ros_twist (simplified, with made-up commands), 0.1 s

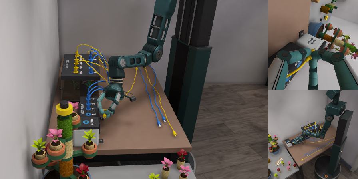R 509 268 871, 60 68 -41, 42 17 89, 5, tips 0 -14 152, 3 2 147, -13 7 151. Base. Camera 954 1228 1529, -46 -77 -45, -88 47 8

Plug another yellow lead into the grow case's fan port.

twist: {linear: {x: 0.021, y: -0.011, z: -0.041}, angular: {x: 0.03, y: -0.01, z: -0.01}}
gripper: {position: 0.000}
thumb: {thumb_x: 0.000, thumb_y: 0.000, thumb_z: 0.000}
index: {index_x: 0.000, index_y: 0.000, index_z: 0.000}
middle: {middle_x: 0.000, middle_y: 0.000, middle_z: 0.000}
cmd_vel: {linear: {x: 0.000, y: 0.000}, angular: {z: 0.00}}
